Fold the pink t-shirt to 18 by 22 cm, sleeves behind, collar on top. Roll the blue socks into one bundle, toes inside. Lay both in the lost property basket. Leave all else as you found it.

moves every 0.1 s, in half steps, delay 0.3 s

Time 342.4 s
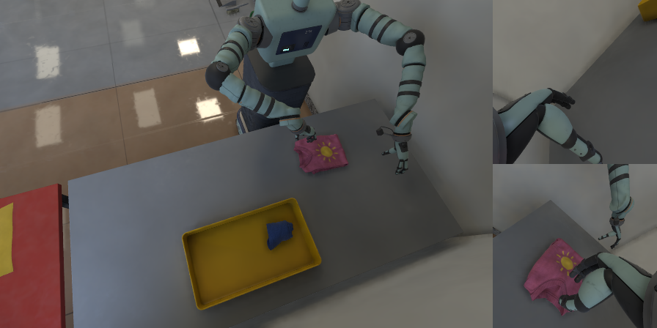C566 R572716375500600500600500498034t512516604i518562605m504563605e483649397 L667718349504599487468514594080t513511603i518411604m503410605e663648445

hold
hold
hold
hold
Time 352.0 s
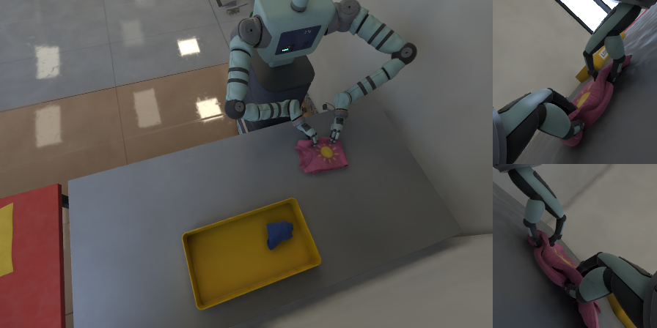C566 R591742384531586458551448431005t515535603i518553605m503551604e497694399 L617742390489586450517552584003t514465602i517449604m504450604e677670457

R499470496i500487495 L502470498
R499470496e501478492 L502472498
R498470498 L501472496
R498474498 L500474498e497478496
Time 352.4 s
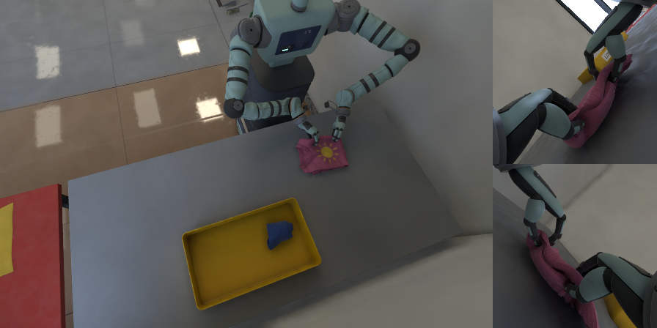C566 R591737383531586458551448431005t514535603i517552605m503551604e496691398 L617736389489586450517552584003t514465602i517449604m504450604e678666458

L498484500
hold
L500496502
L500496502
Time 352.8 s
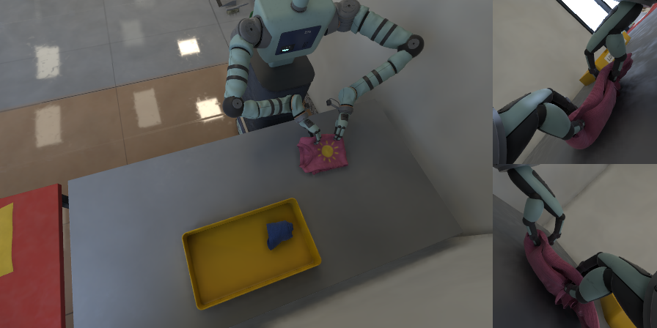C566 R591732382531586458551448431005t514535603i518552605m503551605e496688396 L617732388489586450517552584003t514465602i517449604m504450604e678662458

hold
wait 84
R501482492 L501482494498500500500
R503466483498498498500 L504468485496498501500
R505462481495498497500 L503464483496498501500
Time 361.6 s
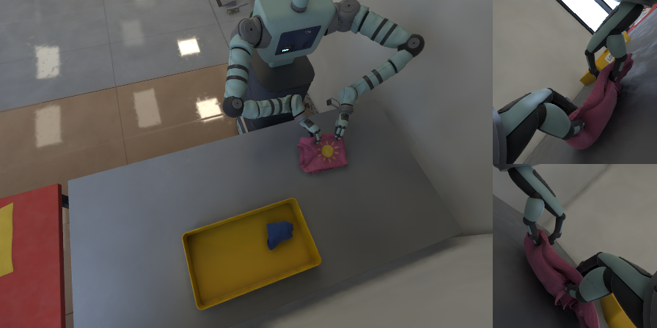C566 R591732382531586458551448431005t514535603i518552605m503551605e496688396 L617732388489586450517552584003t514465602i517449604m504450604e678662458

R505464481495498497500 L503464483496498501500
R503464481495498497500e499470494 L505464483494498501500
R503464479495498497500 L505464483494498501500
R505464479495498497500 L503464483494496501500e495482497
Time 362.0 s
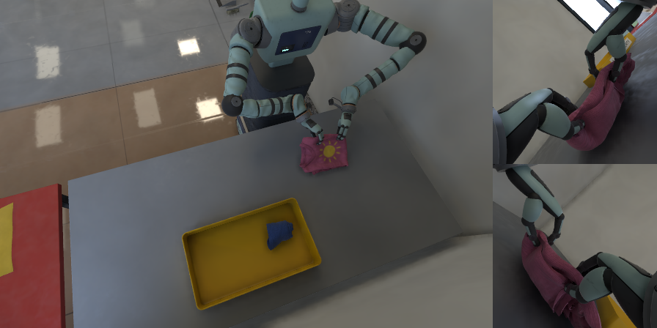C566 R592725378533584457551446433005t514535603i518552605m503551605e495684395 L618725384490584447516554583003t514465602i517449604m504450604e679658459

R505466479495498497500 L502466484e493482493
R503466479495496497500 L503466483494498501500e495484497
R503468479495496497500 L503466483494496501500e495488497
R503466479495496497500 L503466483494496499500
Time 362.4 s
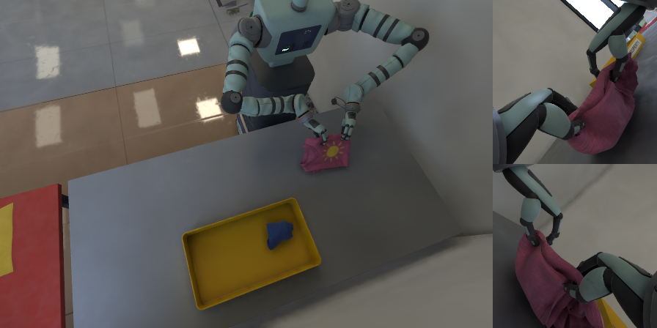C566 R594718373535582455550443435004t514535603i518552605m503551605e495678394 L620718380490582444514557581003t514465602i517449604m504450604e678654459

R503468479495496497500 L503468483494496499500
R505466479495498497500 L505466481494496501500
R505468479495498497500 L503468481494498501500
R503468479495496495500 L503470483494498501500
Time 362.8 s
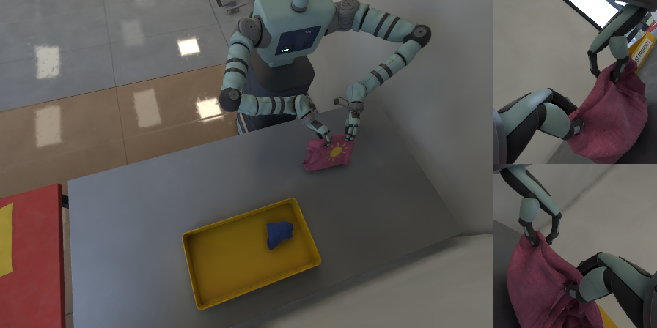C566 R595712368539580454551439439004t515535603i518552605m503551605e493673394 L621711375492580440512560579002t514465602i517449605m504450604e677652459

R503470479495496495500 L503472483494496501500
R500480488e502486500 L503480491
R500492498
L498496502
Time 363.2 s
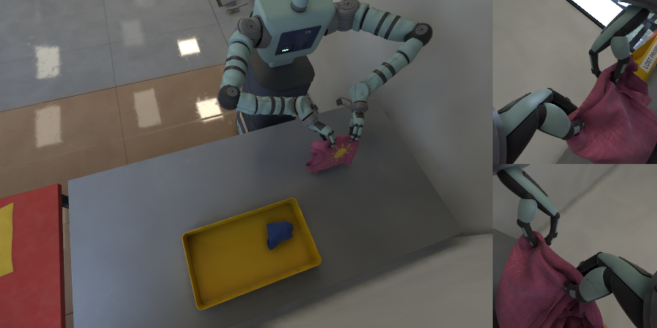C566 R596705362542577452550436442004t515535603i518552605m503551605e492670393 L622705371492577437509564577002t514465602i517449605m504450604e677650458

hold
hold
hold
hold
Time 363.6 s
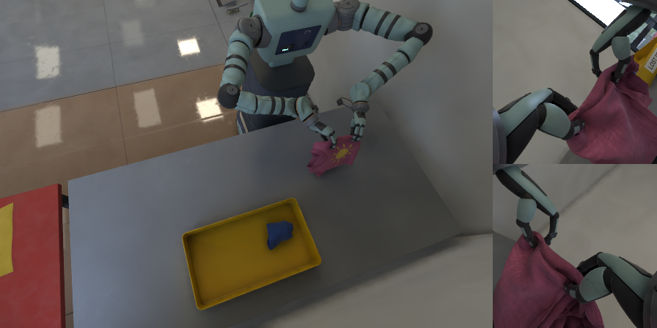C566 R596705362542577452550436442004t515535603i518552605m503551605e493669393 L622705370493577436509564576002t514465602i517449605m504450604e677650458

hold
hold
hold
hold
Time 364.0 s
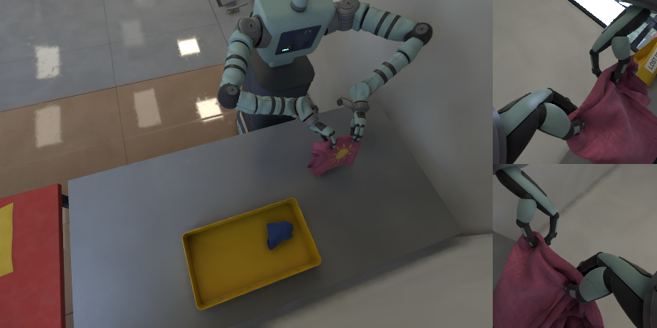C566 R596705362543577452550436442004t515535603i518552605m503551605e493669393 L622705370493577436509564576002t514465602i517449605m504450604e677650458

hold
hold
hold
hold
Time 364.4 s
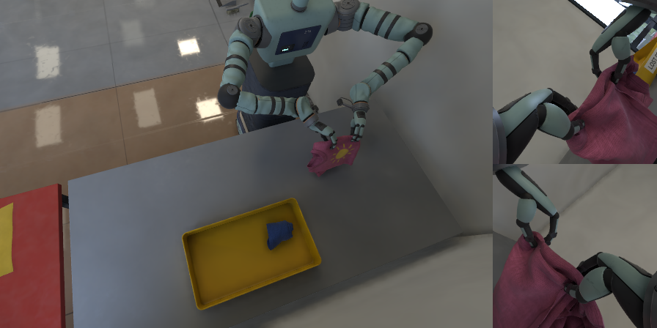C566 R596705362542577452550436442004t515535603i518552605m503551605e493669393 L622705370493577436509564576002t514465602i517449605m504450604e677650458

hold
hold
hold
hold
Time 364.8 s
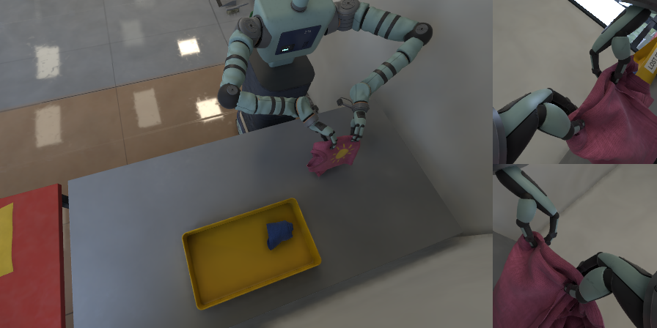C566 R596705362542577452550436442004t515535603i518552605m503551605e493669393 L622705370493577436509564576002t514465602i517449605m504450604e677650458

hold
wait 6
R500476500 L500476500498500500500
R500456498498500500500 L500456498e497470505
R500448500498500498500 L500448500498500500500e495466505
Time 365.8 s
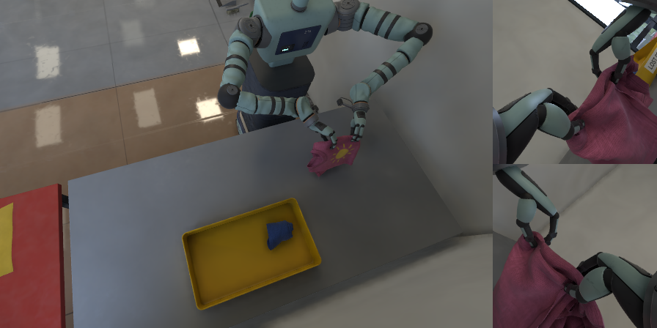C566 R596705362542577452550436442004t515535603i518552605m503551605e493669393 L622705370493577436509564576002t514465602i517449605m504450604e677650458

R500448500498500498500 L500448500e497468509
R500450498 L502450498498500500500e497474507
R500448498498500498500 L502448498e498474510
R500452498 L502452498498500500500e495476507
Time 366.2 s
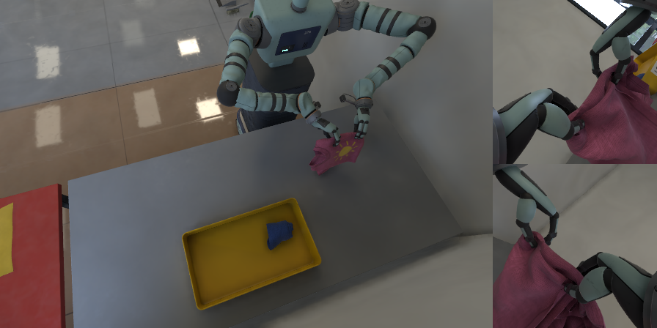C566 R596697361543576451550435443004t515535603i518552605m503551605e492665393 L622697370492576436509565576002t514465602i517449605m504450604e677645460

R500448498498500498500 L500450498
R500450498 L500450498498500498500
R502454498498500498500 L500452498
R500468500 L500468500498500500500
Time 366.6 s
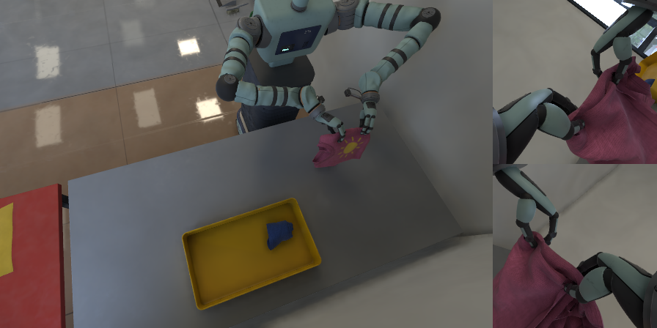C566 R596684360544575450549434444004t515535603i518552605m503551605e491657394 L622685369492575435509566575002t514464602i517449605m504450604e676637463

hold
hold
hold
hold
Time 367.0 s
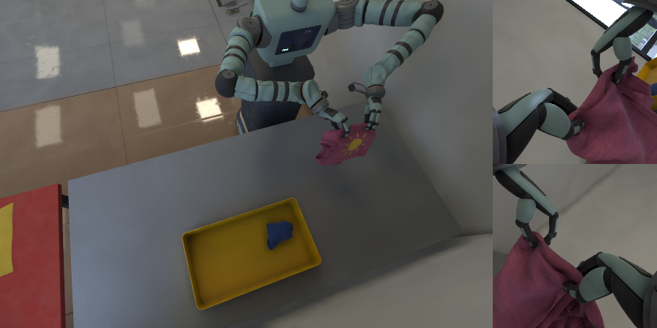C566 R597678360544574449549433444004t515535603i518552605m503551605e491654394 L623678368492574434509567574002t514464602i517449605m504450604e676634465

hold
hold
hold
hold
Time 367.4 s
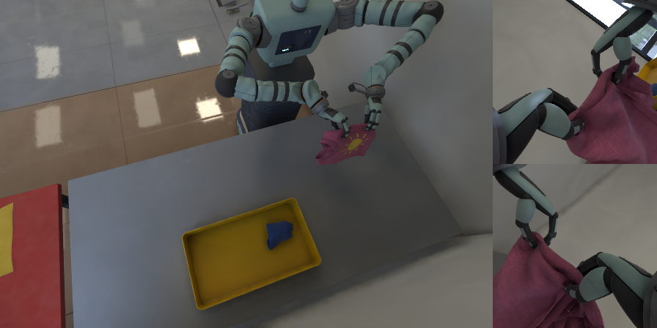C566 R597678360544574449549433444004t515535603i518552605m503551605e491654394 L623678368492574434509567574002t514464602i517449605m504450604e676634465

hold
hold
hold
hold
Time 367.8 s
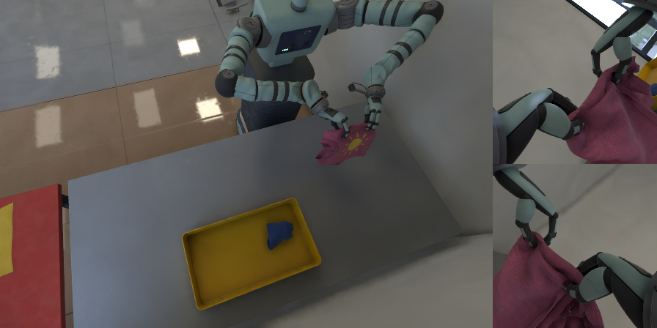C566 R597678360544574449549433444004t515535603i518552605m503551605e491654394 L623678368492574434509567574002t514464602i517449605m504450604e676634465

hold
hold
hold
hold
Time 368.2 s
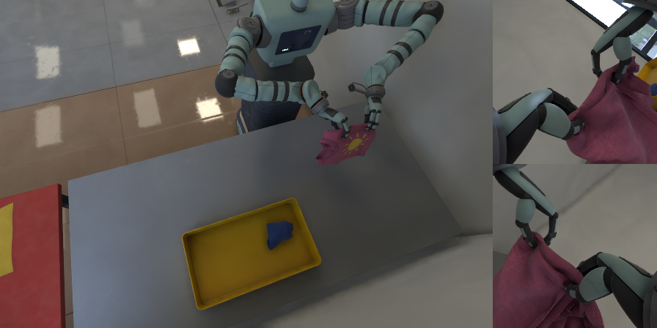C566 R597678360544574449549433444004t515535603i518552605m503551605e491654394 L623678368492574434509567574002t514464602i517449605m504450604e676634465

hold
hold
hold
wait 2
B500498500
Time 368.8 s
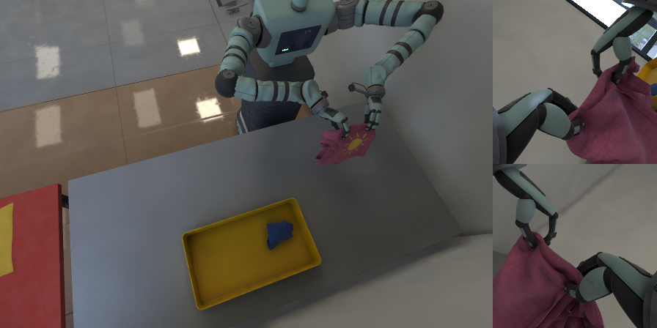C566 R597678360544574449549433444004t515535603i518552605m503551605e491654394 L623678368492574434509567574002t514464602i517449605m504450604e676634465

B501493500
B503485500
B504477500
B505471500
B507464500
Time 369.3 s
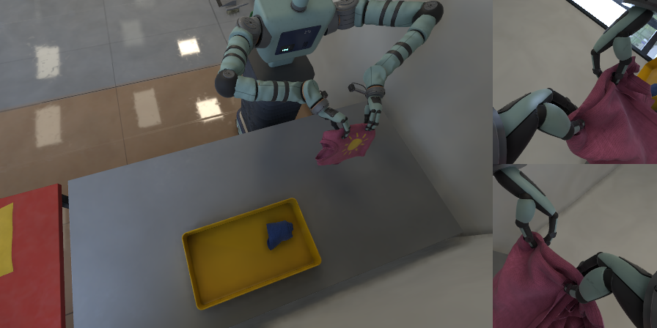C566 R596678359544574449549433444004t515535603i518552605m503551605e490654393 L622678368492574434509567574002t514464602i517449605m504450604e675634464

B508457500
B509452500
B510447500
B511442500
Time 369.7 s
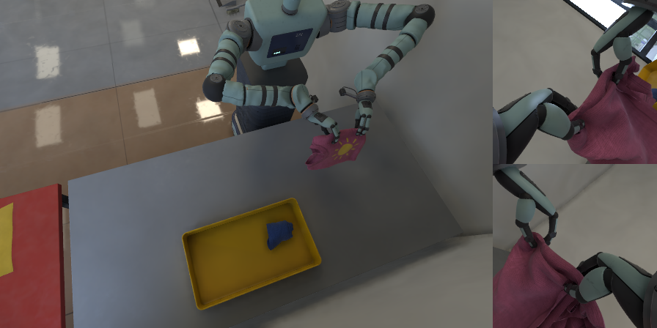C566 R583678352544574449549433444004t515535603i518552605m503551605e474654385 L608678360492574434509567574002t514464602i517449605m504450604e659634455

B511438501
B512436501
B512433500
B512431500
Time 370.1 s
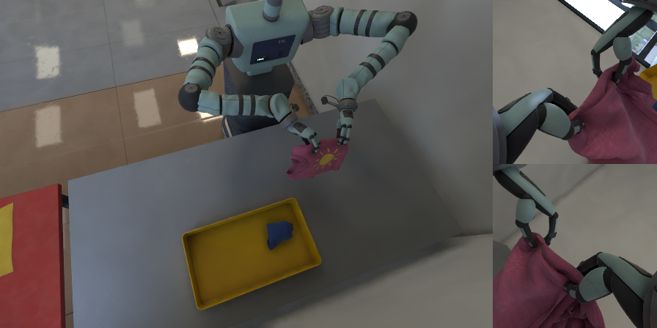C566 R561678340544574449549433444004t515535603i518552605m503551605e452654373 L587678348492574434509567574002t514464602i517449605m504450604e637634443

B513430500
B513430500
B513432500
B512434500
